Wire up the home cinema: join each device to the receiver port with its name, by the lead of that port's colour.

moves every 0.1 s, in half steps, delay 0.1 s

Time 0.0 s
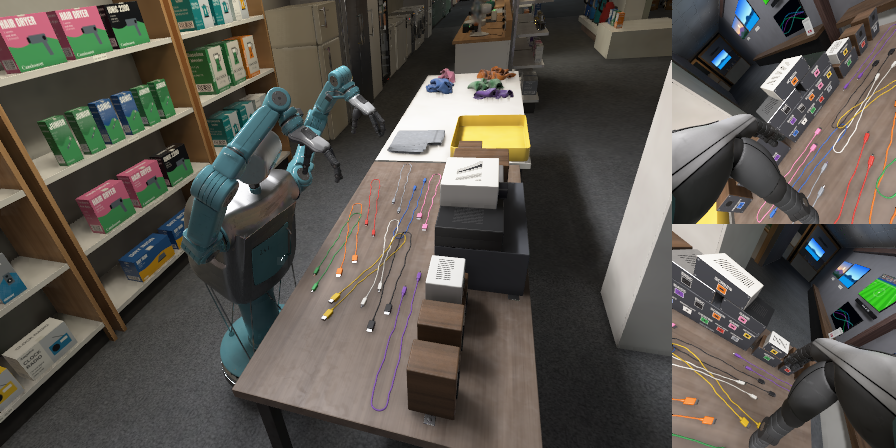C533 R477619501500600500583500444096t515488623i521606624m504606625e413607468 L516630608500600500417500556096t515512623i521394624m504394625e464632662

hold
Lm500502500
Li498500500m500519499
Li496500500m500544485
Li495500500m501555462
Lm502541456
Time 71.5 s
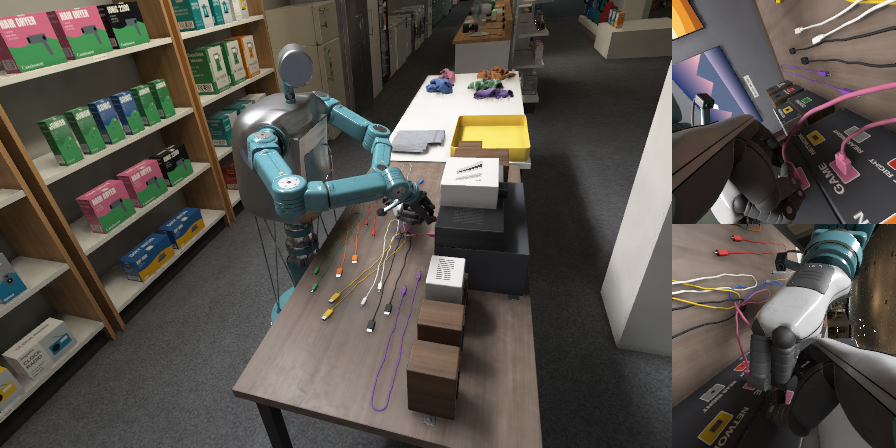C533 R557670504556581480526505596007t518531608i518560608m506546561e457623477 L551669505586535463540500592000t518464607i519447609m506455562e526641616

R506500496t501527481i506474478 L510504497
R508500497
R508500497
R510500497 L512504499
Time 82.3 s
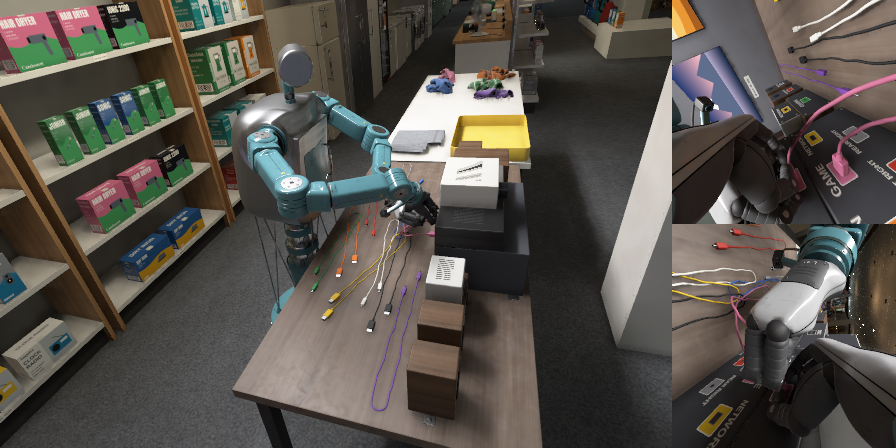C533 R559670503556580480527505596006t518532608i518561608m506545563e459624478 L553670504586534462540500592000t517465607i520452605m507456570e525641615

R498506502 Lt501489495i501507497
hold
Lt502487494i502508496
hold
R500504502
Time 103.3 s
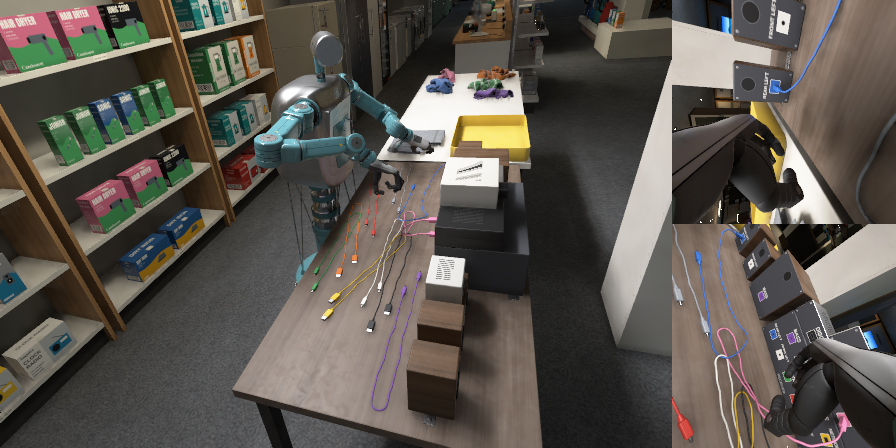C533 R529672556504596473599500513018t517524606i517570608m506543574e435614546 L587697702523578558407500536013t518473607i517434608m507457574e549662755

B500490500
B500477500
B500464500
B500454500
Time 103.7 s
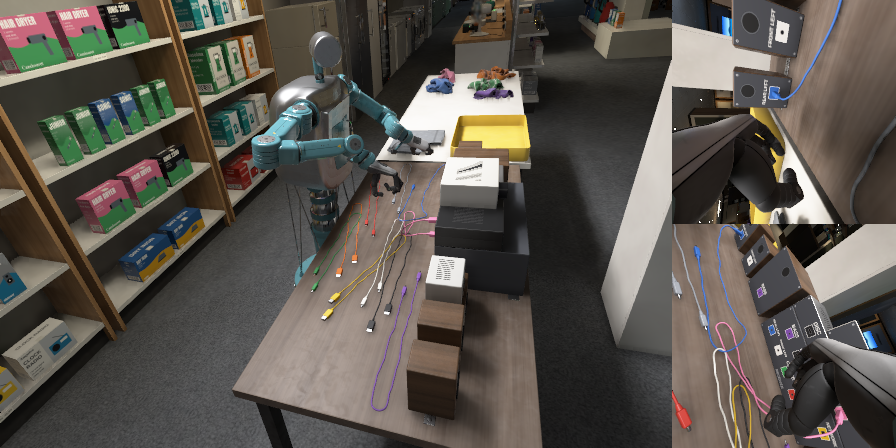C533 R527672551504596472599500513018t517524606i517570608m506543574e433614541 L585697696523578558407500537013t518473607i517434608m507457574e548662751

B500446500
B500441501
B500438501
B500438500
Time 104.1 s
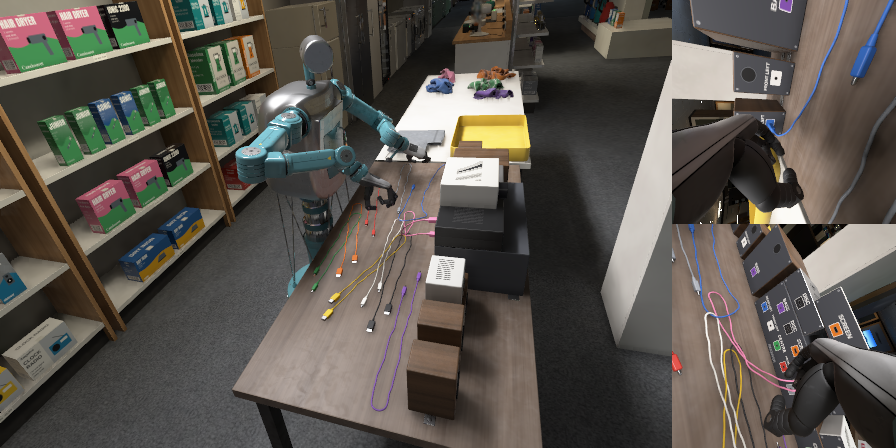C533 R519672527504596473599500513018t517524606i517570608m506543574e426614520 L576697673523578558407500536013t518473607i517434608m507457574e540662730

B500442500
B500449500
B500458500
B500469500
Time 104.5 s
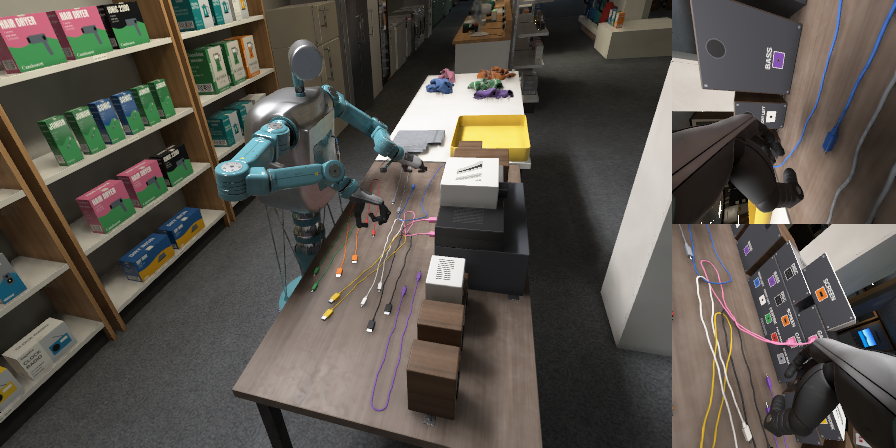C533 R510672504504596473599500513018t517524606i517570608m506543574e417614495 L568697649523578559407500536013t518473607i517434608m507457574e531662705

B500481500
hold
hold
hold
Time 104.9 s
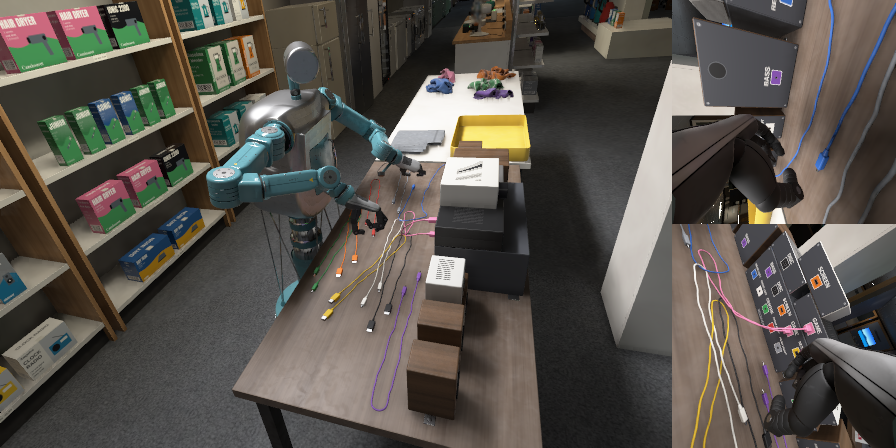C533 R508672497504596473599500513018t517524606i517570608m506543574e413614486 L566697643523578559407500536013t518473607i517434608m507457574e528662696

hold
hold
hold
hold
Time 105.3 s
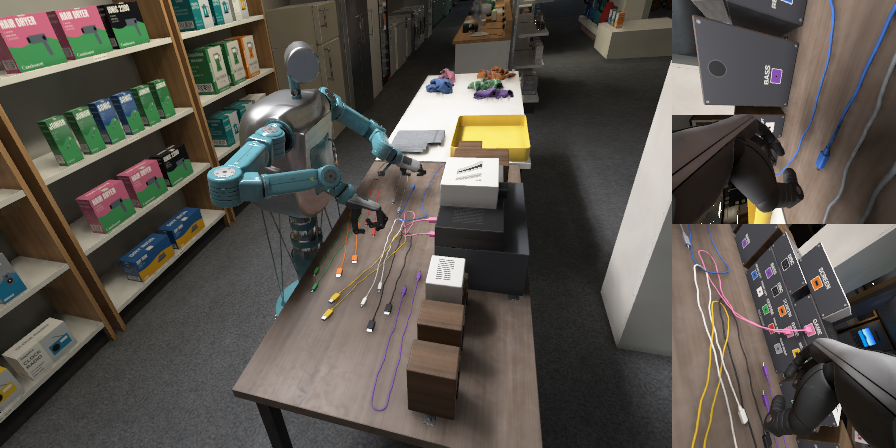C533 R508672498504596473599500513018t517524606i517570608m506543574e414614487 L566697643523578559407500536013t518473607i517434608m507457574e528662697

hold
hold
hold
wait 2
L500514500t499501500i499498500
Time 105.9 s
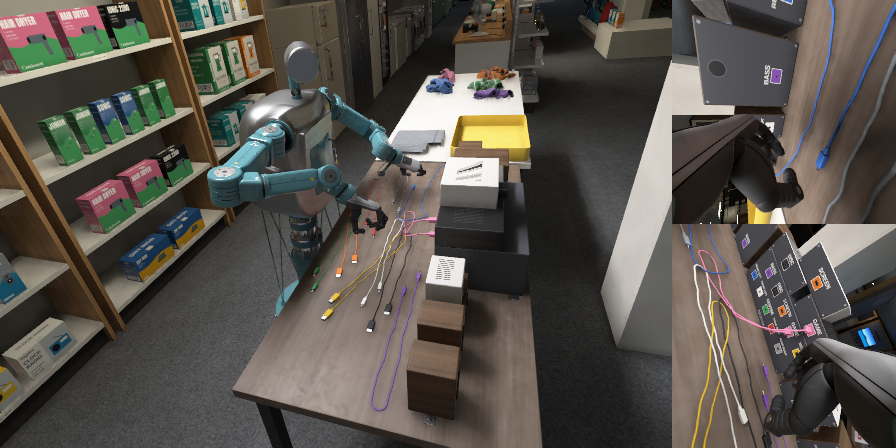C533 R508672498504596473599500513018t517524606i517570608m506543574e414614487 L566697643523578559407500536013t518473607i517434608m507457574e528662697

L498532500500502500500
L496544500500504500500i500499500
L496546502t500501499
L498544502500502500500
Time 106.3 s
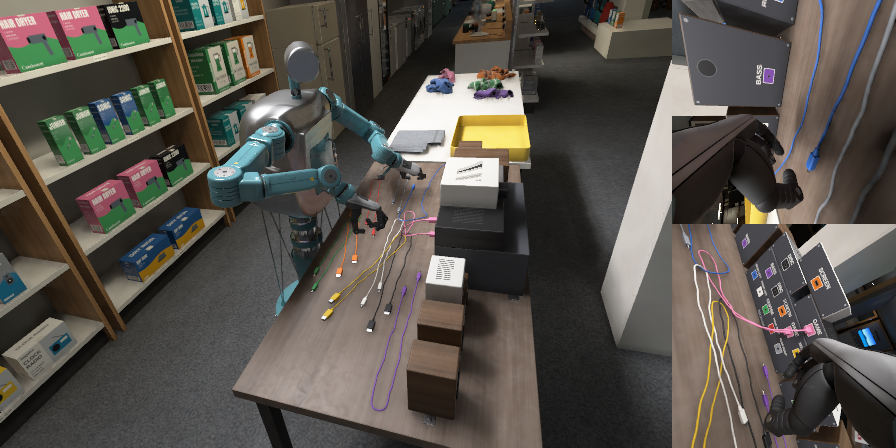C533 R508672498504596473599500513018t517524606i517570608m506543574e414614487 L565703643524578558407500538014t517474607i517432608m507457574e526664697

L500540500
L500532498
L500524500
L500512500
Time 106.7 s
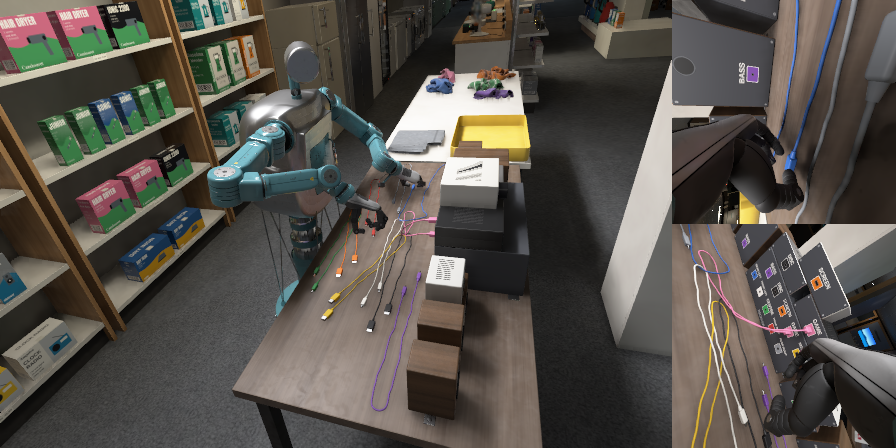C533 R508672498504596473599500513018t517524606i517570608m506543574e414614487 L565711644524578558408500538015t517474606i517432608m507457574e524666697

hold
hold
Lt500495500i500505500
L500500502
Li500505500
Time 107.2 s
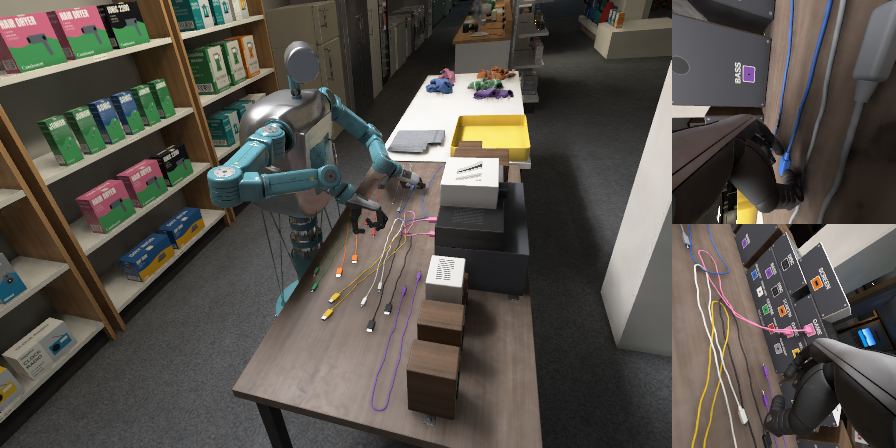C533 R508672498504596473599500513018t517524606i517570608m506543574e414614487 L565713644524578558408500538013t517473606i517433608m507457574e523666697

Li500505500
Lt500499500i500505500
Lt500498500i500505500
L500500500t500497500i500505500
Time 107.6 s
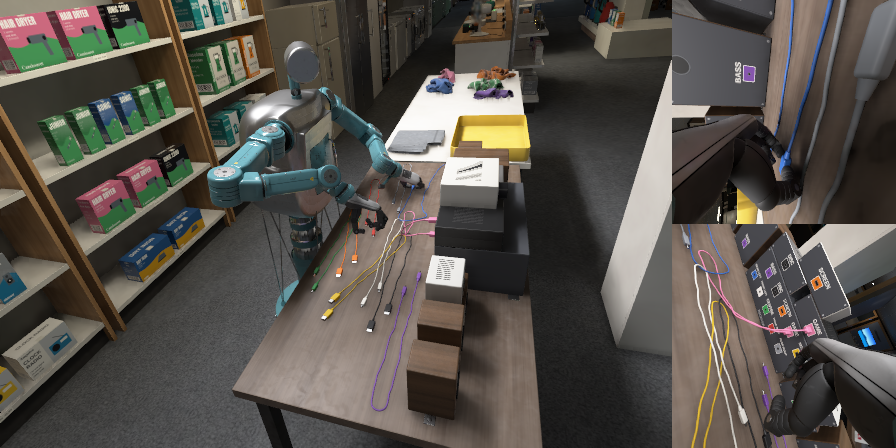C533 R508672498504596473599500513018t517524606i517570608m506543574e414614487 L565713644524578558408500538006t517469606i518439608m507457574e523666697

L500496500t500496500i500505500
L500474500500502500500t500498500i500503500
L502446498500506500500t501491495i502509494m500500499e517478509
L501418490500518500500t502485491i503515489m500500497e525468514
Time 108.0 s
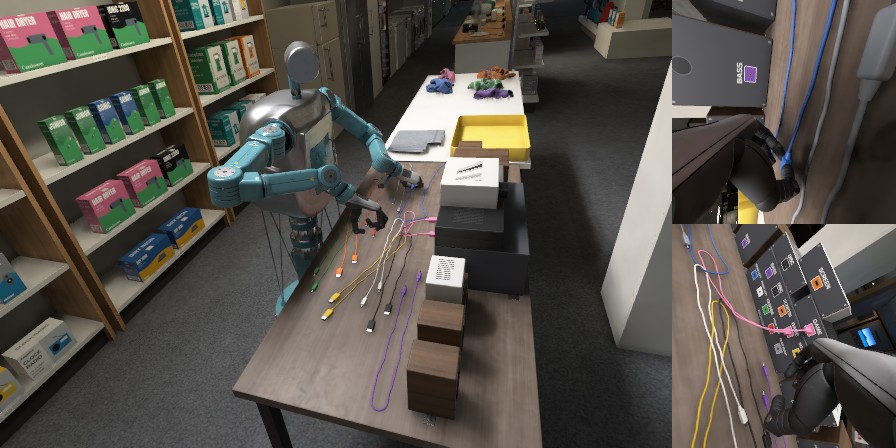C533 R508672498504596473599500513018t517524606i517570608m506543574e414614487 L565711644525578558408500539002t517467607i518443609m507457574e524666698

L498402478500530500500t502488493i503512491e529462514
L497398466500540500500t502486493i503514491m500500497
L498402452500546500500t502483491i503517489m500500497
L497420436500550500500t502481488i504519487m500500497
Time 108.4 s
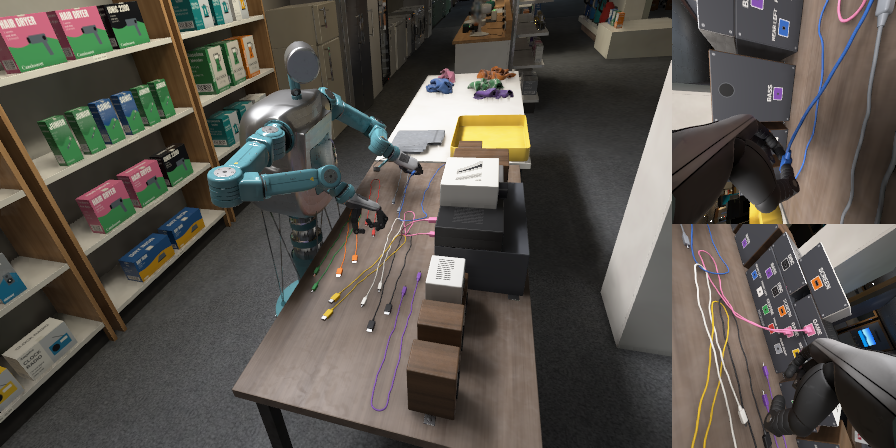C533 R508672498504596473599500513018t517524606i517570608m506543574e414615487 L566691639536578551418500557001t518466606i518443608m507457571e529658701

L498438422500552500500t503478486i505521484m500500497
L497458414500552500500t503475484i505523482m500500497
L497472410500552500500t504473481i506525479m500500497e524480472
L496486408500552500500t504472479i506526477m500500497e520482472
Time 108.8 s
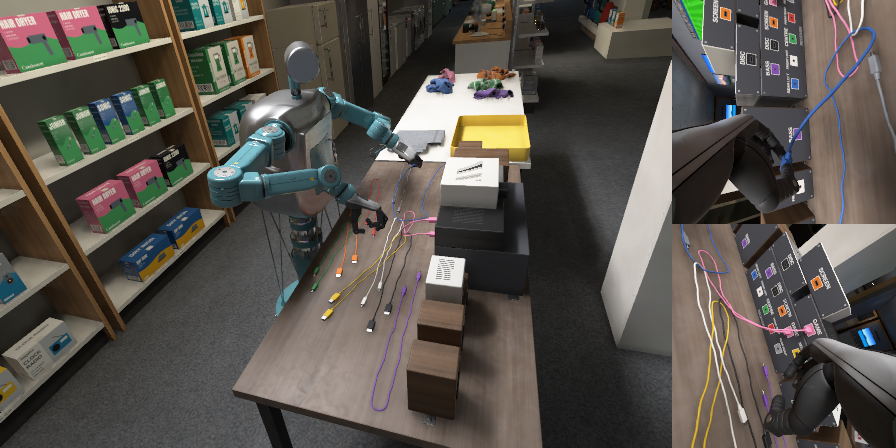C533 R508672497504596473599500513018t517524606i517570608m506543574e414615487 L566677623553578535445500583001t518466606i519444609m507457567e535653697

L496494406500554500500e516486471
L496502404498554500500m500499498e514492469
L496510402498554500500e513492465
L496524400498552500500
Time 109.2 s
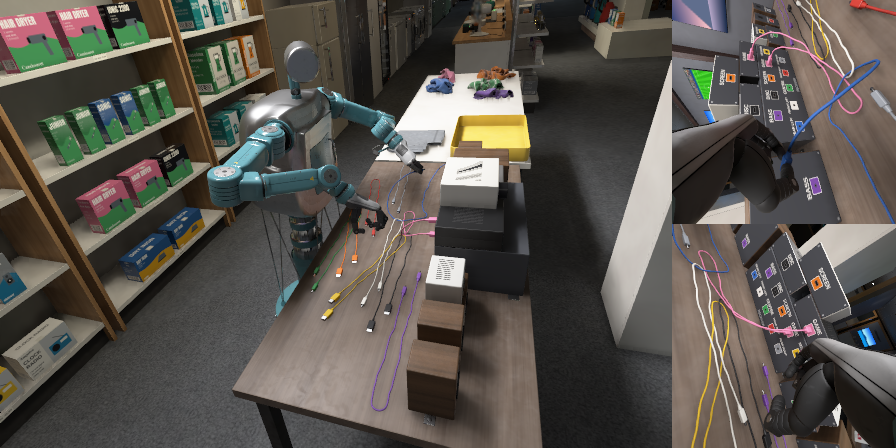C533 R508672498504596473599500513018t517524606i517570608m506543574e414614487 L565675601562577512481500598001t518465607i519443609m507456564e539649690

L496536402498550500500
L494554408500548502500
L497564420500542500500
L499562440498530500500
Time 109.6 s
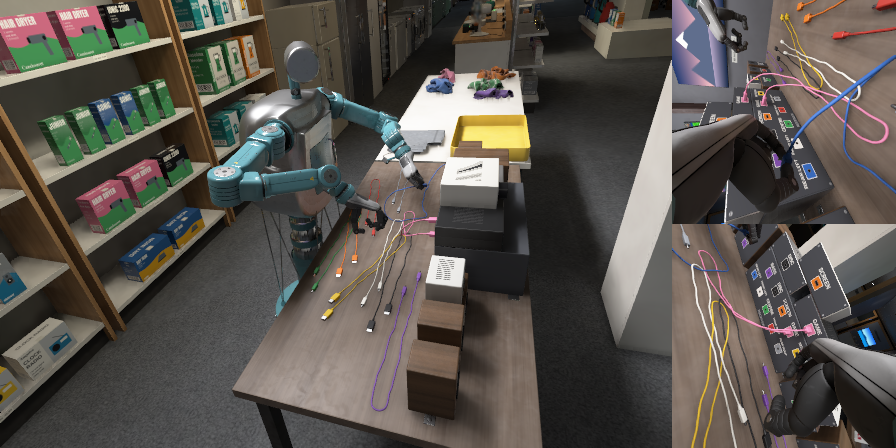C533 R508672498504596473599500513018t517524606i517570608m506543574e414614487 L565682580562578489518500598001t518465607i519443609m507456563e541649680

L499550462498518500500
L499530482
L500512494500504500500t504474481i506526478m500499499
Lt503478484i505523481m500499498
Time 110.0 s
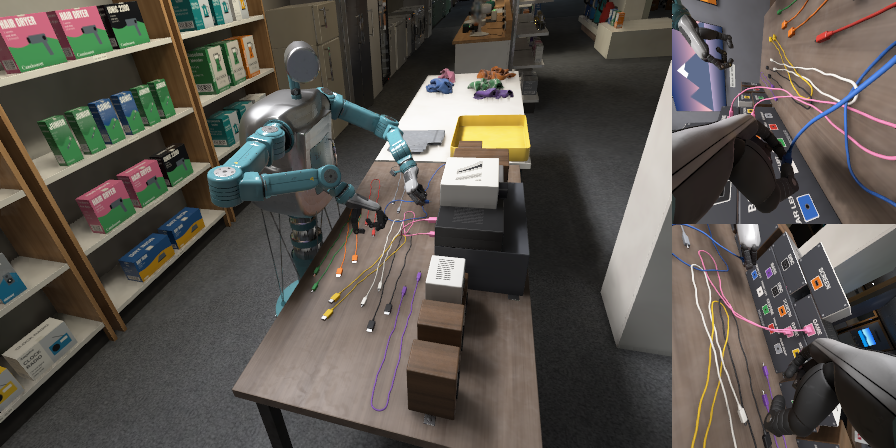C533 R508672498504596473599500513018t517524606i517570608m506543574e414614487 L564692570560577479533500594001t518465607i519443609m507456563e540651673

Lt502481488i504520485m500499497
Lt502485491i503517488
Lt502487492i503515490m500500499
Lm500500501
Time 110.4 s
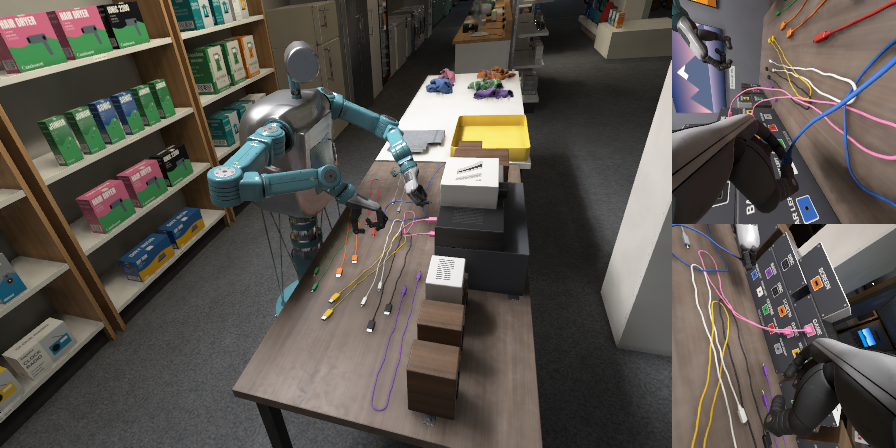C533 R508672498504596473599500513018t517524606i517570608m506543574e414614487 L565692570560577478534500594001t517465607i519443609m507454560e541650673

hold
hold
hold
L500502502
hold
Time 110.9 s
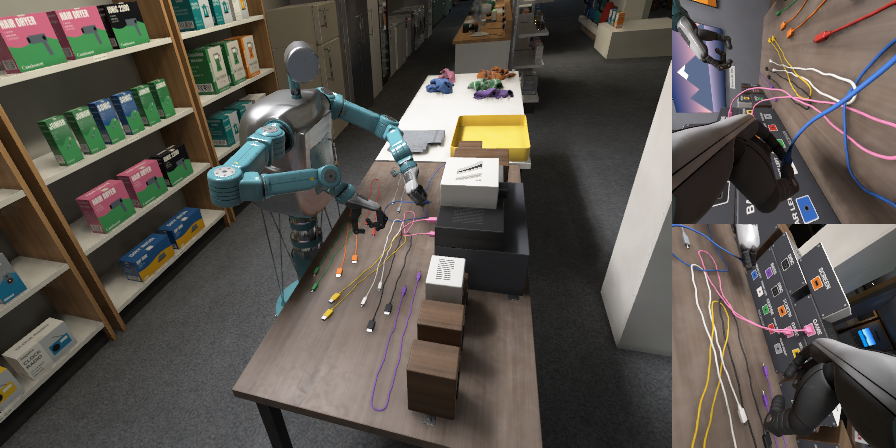C533 R508672498504596473599500513018t517524606i517570608m506543574e414614487 L565692570560577478534500594002t518466607i518443609m507454561e541650673

hold
hold
L512506503500500502500
L527514506500502504500
L537522509
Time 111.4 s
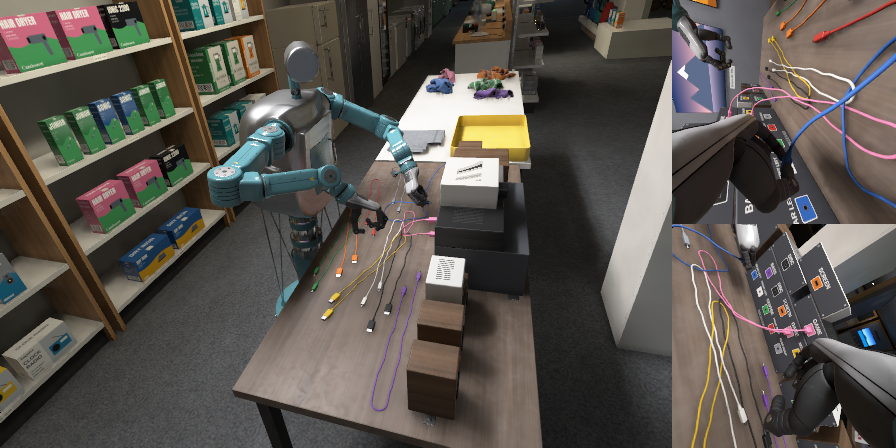C533 R508672497504596473599500513018t517524606i517570608m506543574e414614487 L565693570559578478534500594002t518466607i518443609m507454561e541650674

L539524509502504502500
L535526509502504504500
L531526506
L524528502500502502500
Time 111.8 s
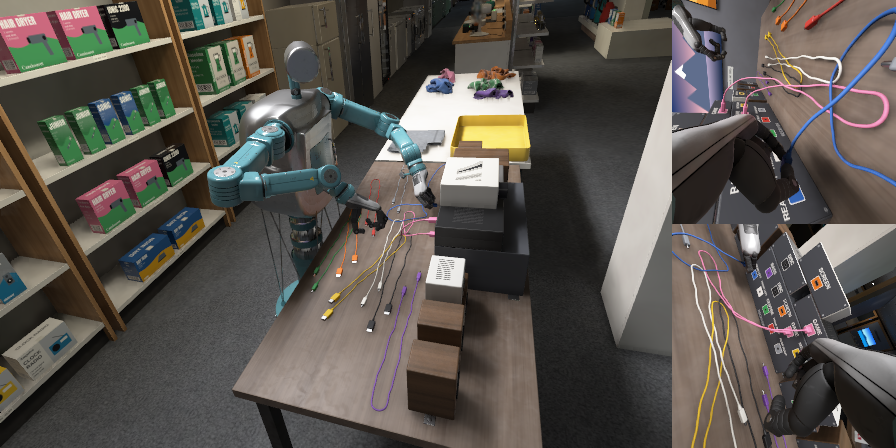C533 R508672498504596473599500513018t517524606i517570608m506543574e414614487 L573698572557579478536500593002t518466607i518443609m507454561e542648674

L518524497
L514514495500500502500
L514506495
L512502495
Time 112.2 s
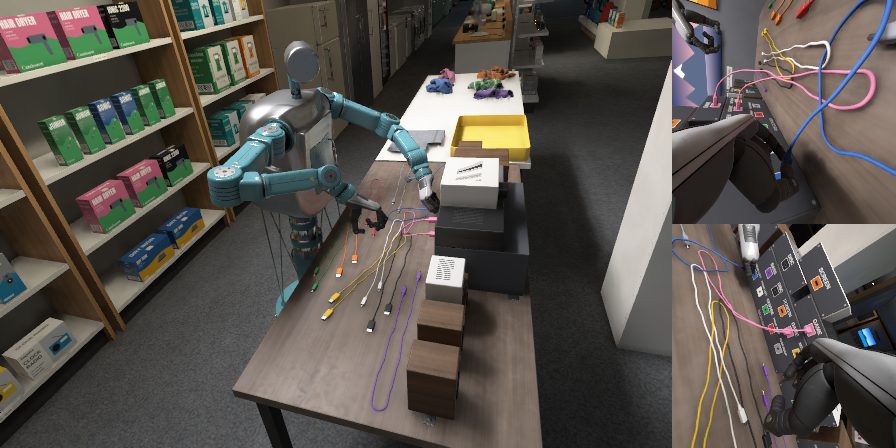C533 R508672498504596473599500513018t517524606i517570608m506543574e414614487 L577703572555580478537501593002t518466607i518443609m507454561e542648671

L510502497
L510500497
L510498497
hold
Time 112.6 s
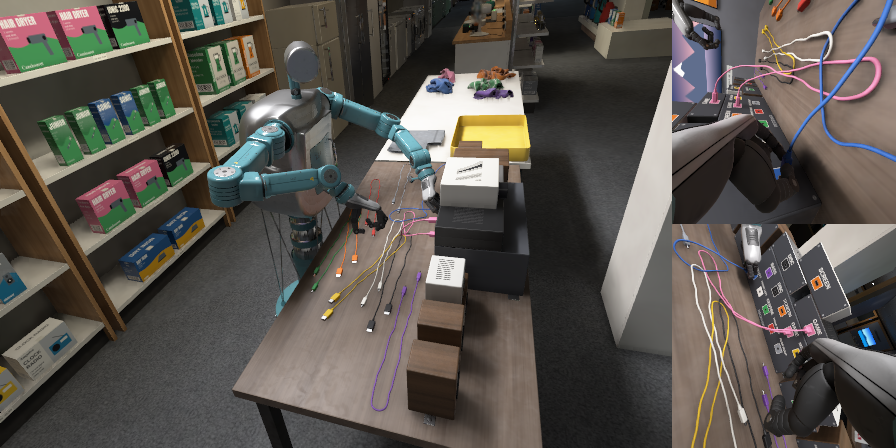C533 R508672498504596473599500513018t517524606i517570608m506543574e414614487 L580704571555581478537501593002t518466607i518443609m507454561e542647669

L506500500t501484491i504517488m500501501
Lt501481489i504519486
Lt501478486i505521483
Lt502476484i506523480
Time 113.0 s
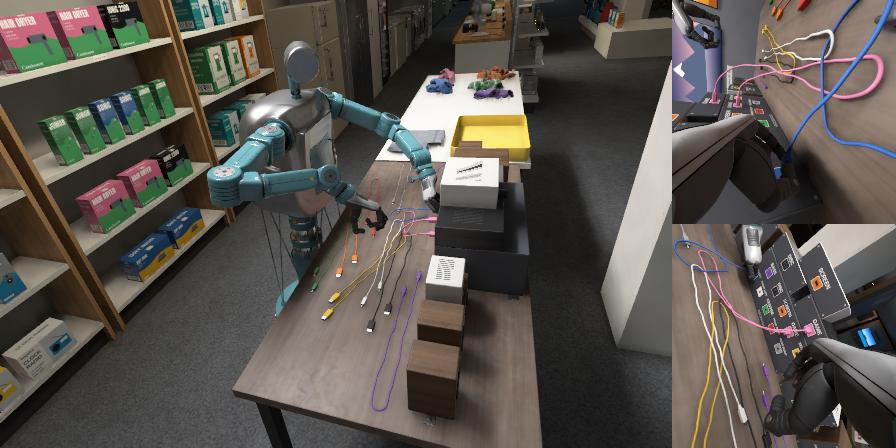C533 R508672498504596473599500513018t517524606i517570608m506543574e414614487 L580703571555580477537501593002t519466606i519444609m507455562e542647669

Lt503473481i507526477
L506500498
L510500497i507526477
hold
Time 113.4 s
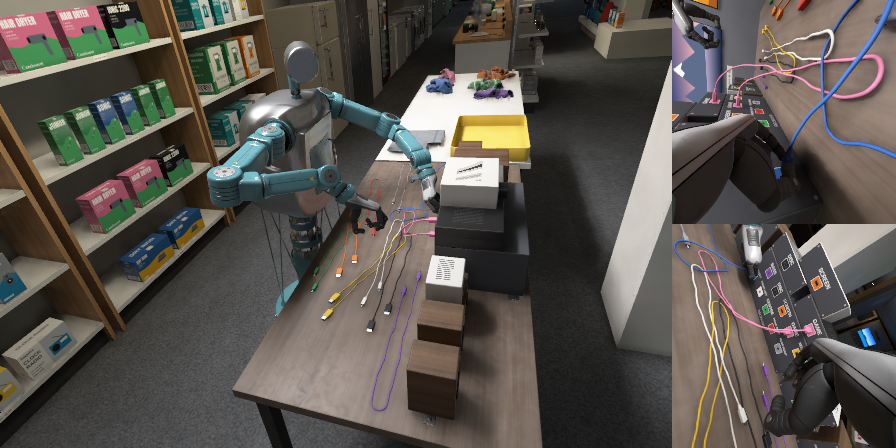C533 R508672498504596473599500513018t517524606i517570608m506543574e414614487 L580703571555580477537501593001t519466607i518444609m507455562e542647669

hold
hold
L500500502
L492500505
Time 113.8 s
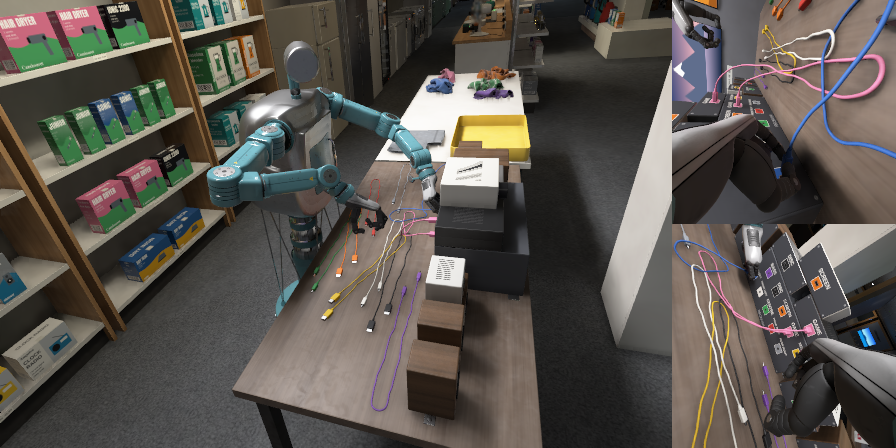C533 R508672498504596473599500513018t517524606i517570608m506543574e414614487 L580703571555580477537501593001t519466607i518444609m507455562e542647669

L488502505
Lt501476483i506524480
L496500502t500479486i505521483m500499498
Lt500483490i504518487
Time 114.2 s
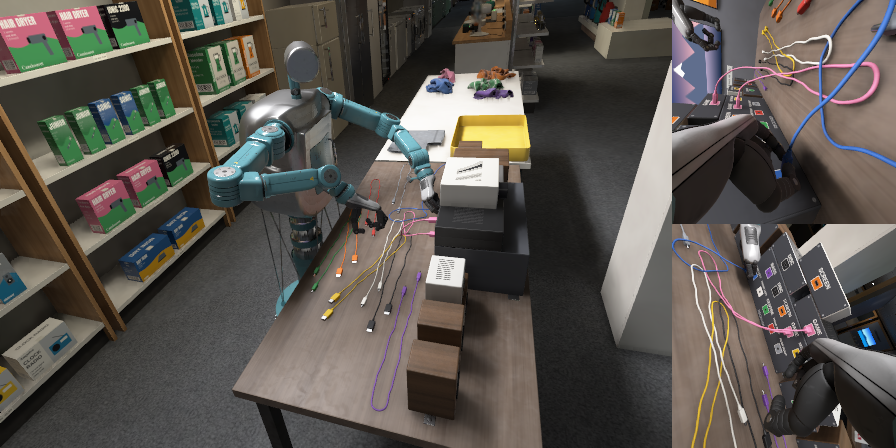C533 R508672498504596473599500513018t517524606i517570608m506543574e414614487 L578703572555580478537501593001t519466607i518444609m507455562e542648670

Lt499487493i503515490
Lm500500501
hold
hold
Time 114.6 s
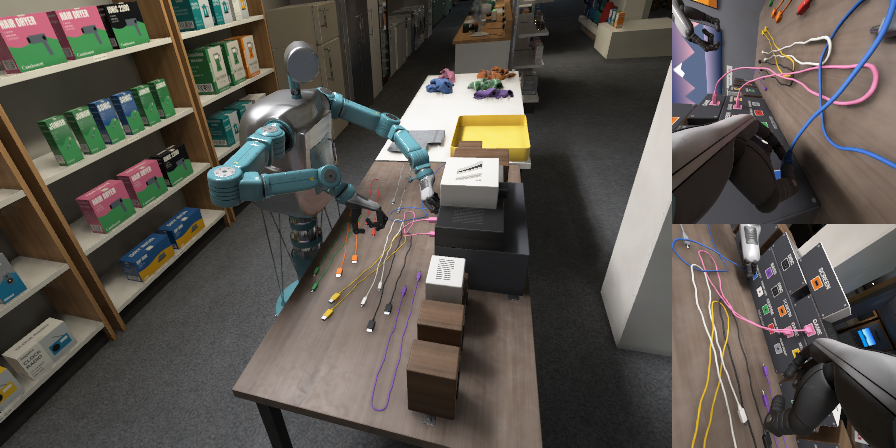C533 R508672498504596473599500513018t517524606i517570608m506543574e414614487 L578703572555580478537501593002t517466607i519444609m507454561e542648670

hold
hold
hold
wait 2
L500498502502504502500
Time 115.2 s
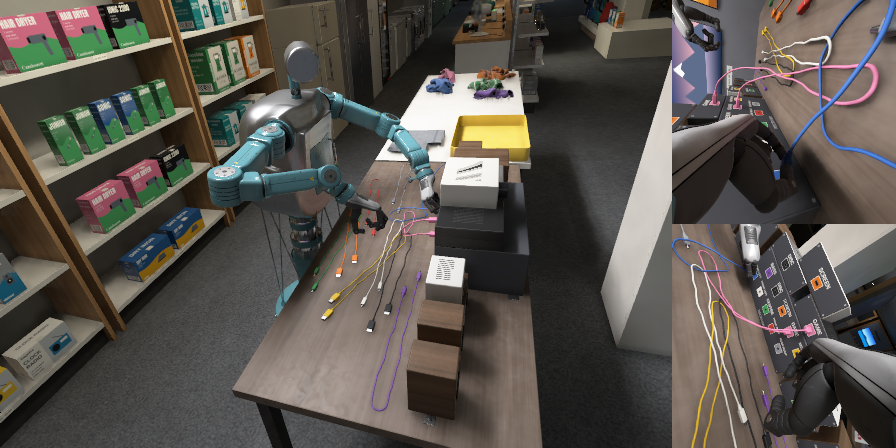C533 R508672498504596473599500513018t517524606i517570608m506543574e414614487 L578703572555580478537501593002t516466607i519444609m507454562e542648670

L502496504502506506500
L506496503
L510498499
L510500495
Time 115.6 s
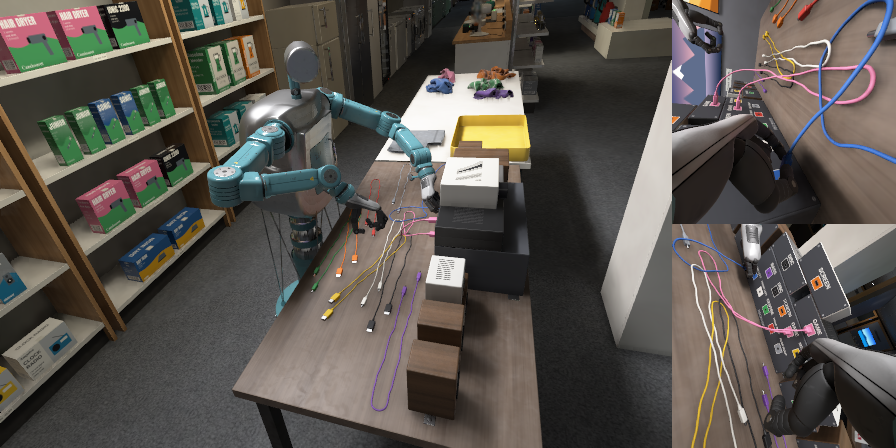C533 R508672498504596473599500513018t517524606i517570608m506543574e414614487 L579703572552582477539501592002t516466607i519444609m507454562e543646670

L510500495e505490492
Le506492496
Lt503486492i503516488m500501501
L504498500t503483490i503518486
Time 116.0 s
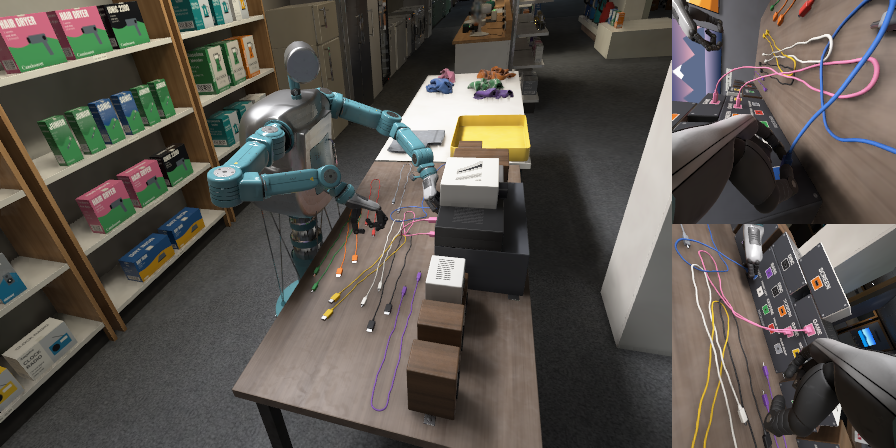C533 R508672498504596473599500513018t517524606i517570608m506543574e414615487 L580703572552582477540501592002t516466606i519444609m507454562e544645669

Lt504480488i504520484m500500501
Lt504477486i505522482
Lt504475483i505524479
Lt504473480i506526476
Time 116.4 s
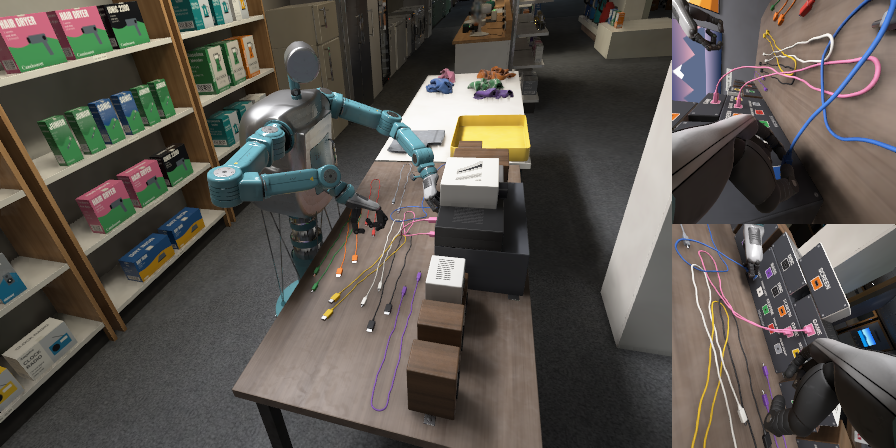C533 R508672498504596473599500513018t517524606i517570608m506543574e414615487 L580703572552582477540501592002t517466607i519444609m507455563e544645669

hold
hold
hold
hold
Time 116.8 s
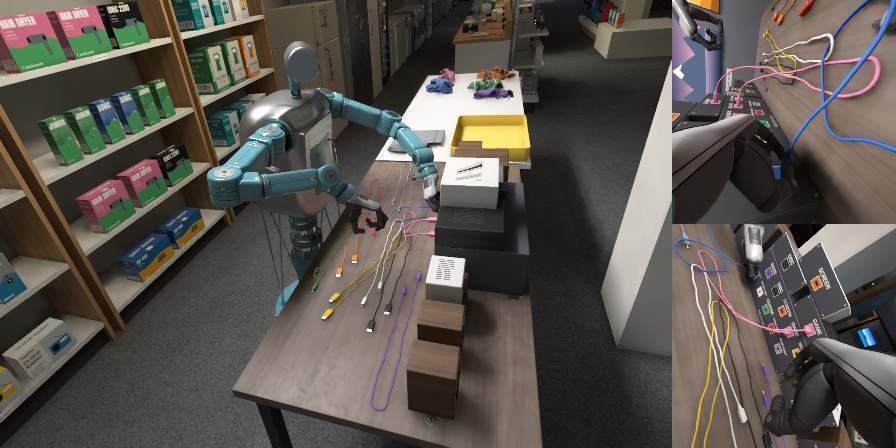C533 R508672498504596473599500513018t517524606i517570608m506543574e414615487 L580703572552582477540501592001t517466607i519443609m507455563e544645669

hold
hold
L504502500
L506502500
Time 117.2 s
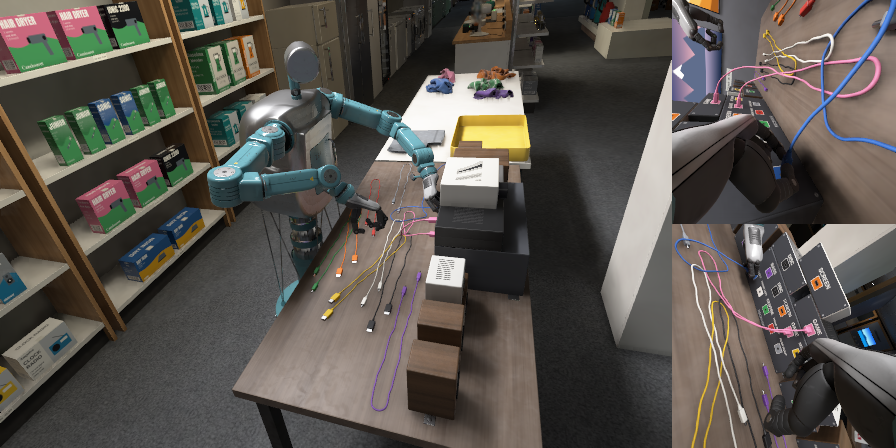C533 R508672498504596473599500513018t517524606i517570608m506543574e414615487 L580703572552582477540501592001t518465607i519443609m507455563e544645669

L508502499
L510502497
L512502497
L514502497
